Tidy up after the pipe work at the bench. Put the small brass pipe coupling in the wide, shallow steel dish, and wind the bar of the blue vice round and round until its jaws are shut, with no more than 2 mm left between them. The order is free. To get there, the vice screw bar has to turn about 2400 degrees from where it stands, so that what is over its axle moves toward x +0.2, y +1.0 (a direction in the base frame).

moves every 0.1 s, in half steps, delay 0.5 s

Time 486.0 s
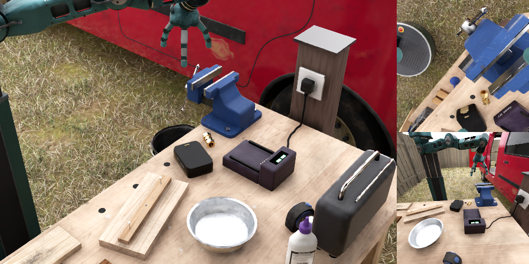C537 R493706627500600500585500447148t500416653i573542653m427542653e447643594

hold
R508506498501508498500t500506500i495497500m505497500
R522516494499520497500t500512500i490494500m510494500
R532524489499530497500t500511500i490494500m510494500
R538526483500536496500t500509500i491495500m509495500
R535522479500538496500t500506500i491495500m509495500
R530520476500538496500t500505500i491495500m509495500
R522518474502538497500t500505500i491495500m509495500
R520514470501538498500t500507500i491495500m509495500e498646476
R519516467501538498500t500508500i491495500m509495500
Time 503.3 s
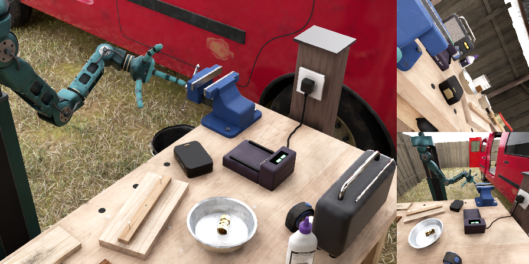C537 R479728622572496430438450439148t500415653i599557634m401557634e392743600

R536596533t500485494
R520616509t500485493
R492618474
R463604444
R441568422
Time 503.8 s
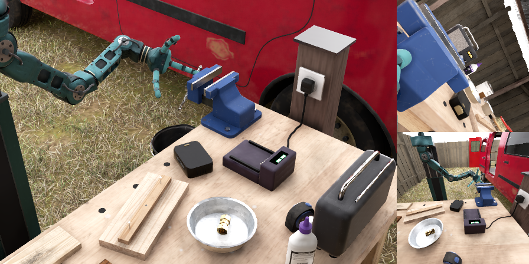C537 R491730636571496430438451439148t500425656i599557634m401557634e401732611

R429530412
R428488416t500498499
R434448427t500501501
R450414450t500501501
R473388479t500504502
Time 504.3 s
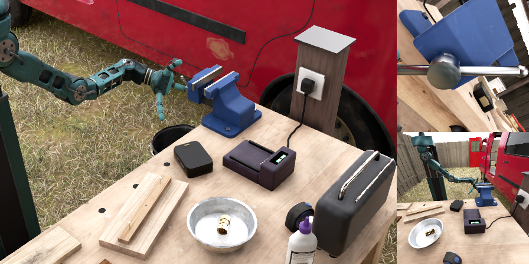C537 R489754630572496431438453437148t500410649i599557634m401557634e398737606

R501382514
R531390550
R557422577
R574462595
R575506590
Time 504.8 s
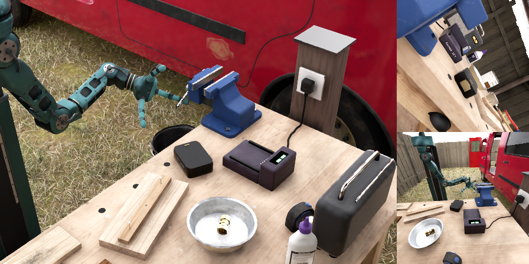C537 R478745616572497430439449439148t500399643i599557634m401557634e388747592

R566548573
R551582551
R528606523
R502616492
R472608456t500491495
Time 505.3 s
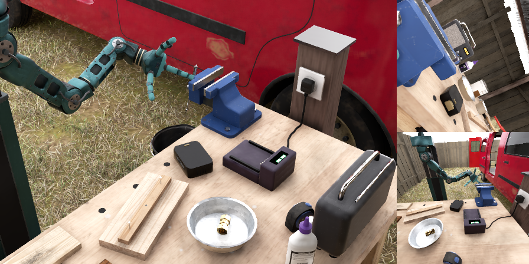C537 R488727629571496430439447441148t500414651i599557634m401557634e398737606

R452584432t500492495
R435548418t500493496
R428510414t500495497
R433466421t500497498
R440428437t500499499
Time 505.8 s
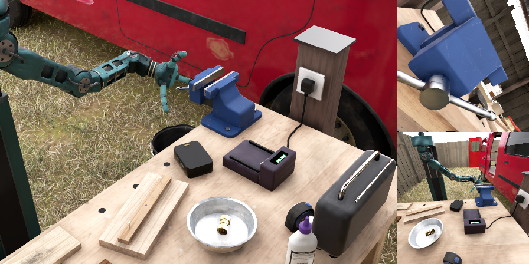C537 R494749635572496431437453438148t500408648i599557634m401557634e403730612

R462398466t500500499
R487382495498500499500t500503502
R521386528
R548406553
R568462570
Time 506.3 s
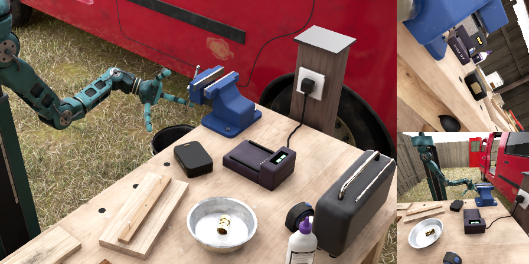C537 R480749617572497431439450438148t500391637i599557634m401557634e388747592

R575502581
R565542571
R549566554
R527590525
R509610501
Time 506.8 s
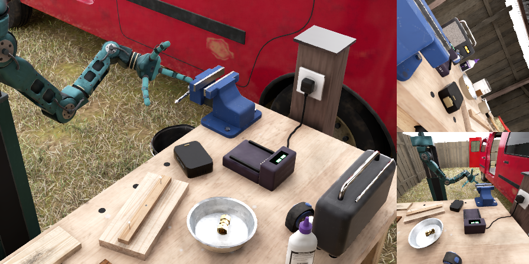C537 R484727623572497431439450439148t500393638i599557634m401557634e394742600

R485618470
R462604446
R442570424
R430530413
R428484416
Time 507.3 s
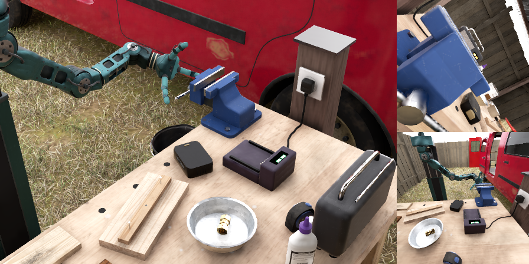C537 R497739636572495430437452439148t500399642i599557634m401557634e405727613

R434444427t500502502
R451410448t500504503
R476388474
R505384507
R535396535
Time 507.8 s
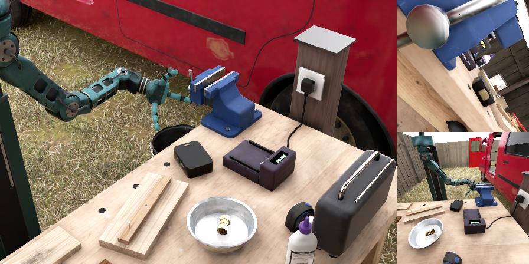C537 R485754621572497431439451438148t500388635i599557634m401557634e392744596

R564428561t500505504
R576482579t500501501
R572524579
R557558566
R536580542
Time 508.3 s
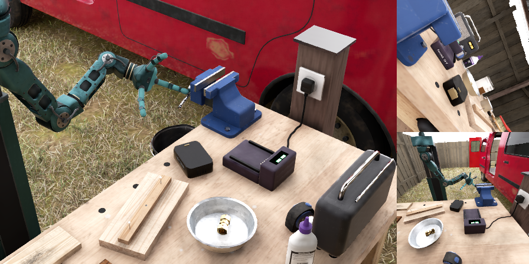C537 R480732618574497432441448438148t500390635i599557634m401557634e389747593

R518596517
R506590501t500494496
R502562497
Rt500496497
hold
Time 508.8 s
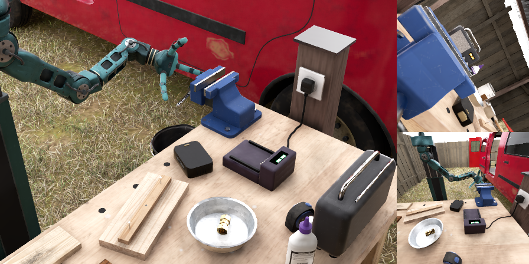C537 R497734635571496430437452439148t500399642i599557634m401557634e405728612

R496508500t500498498
hold
hold
R497486510
R496468519
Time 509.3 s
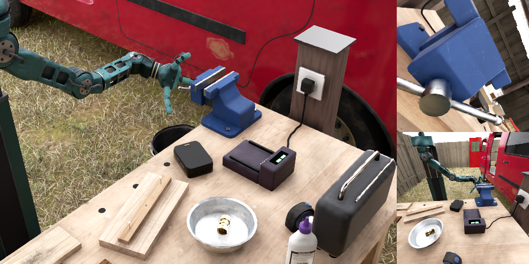C537 R499745635572496431438451438148t500396640i599557634m401557634e406728613

R494472518
R496488507
hold
R501500498
hold
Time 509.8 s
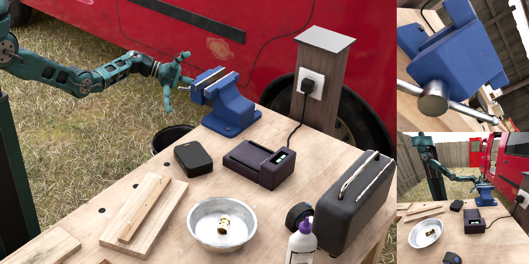C537 R498743636572496431438451439148t500394639i599557634m401557634e406727613

Rm501500500
Rt500499499i498499502m502499502
Rt500498498i497498503m504498503
Rt500498497i496498503
Ri497498502m503498502
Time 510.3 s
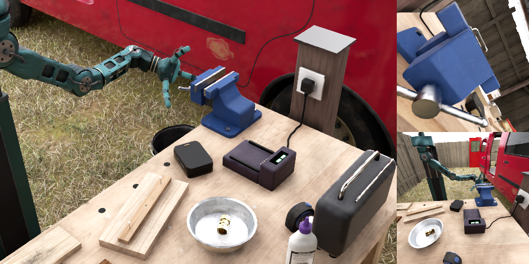C537 R498741637572497431439450439148t500394638i599557634m401557634e406726614

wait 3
R499496474
R496498451
R492518451
R488542465
R476558463
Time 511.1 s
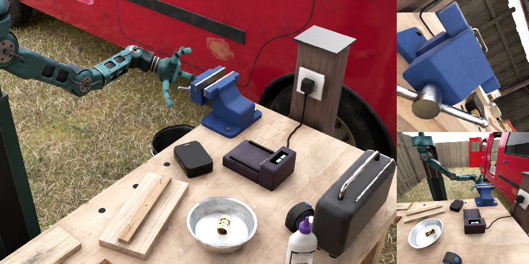C537 R498741637572497431439450439148t500392635i595555637m406555637e406726614

R458568445
R440554423
R428520409t500503503
R425476410
R434436422t500506505
